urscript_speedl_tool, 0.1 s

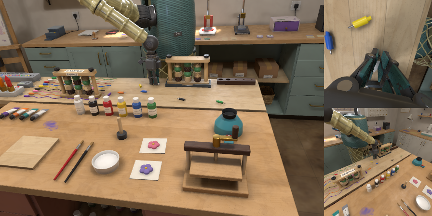R -91 607 1336, 0 100 0, 43 0 90, 11. Base. Camera 1467, -4 51 86, 100 7 0

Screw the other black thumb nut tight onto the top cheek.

speedl(in_tool([0.000, 0.000, 0.000, 0.00, 0.00, 0.00]), a=5)
rq_move(181)
set_base([0.000, 0.000, 0.00])
